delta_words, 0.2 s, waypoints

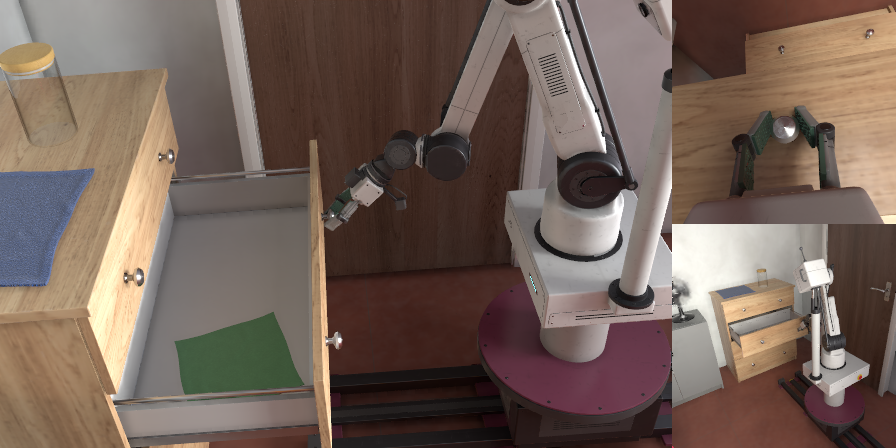R -85 1064 1405, -70 72 -3, 4 0 -100, 30. Base. Camera 1687, -4 61 79, 100 7 0

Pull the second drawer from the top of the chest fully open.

R right 9 away 1 tipaway 0 open 20 B500500500
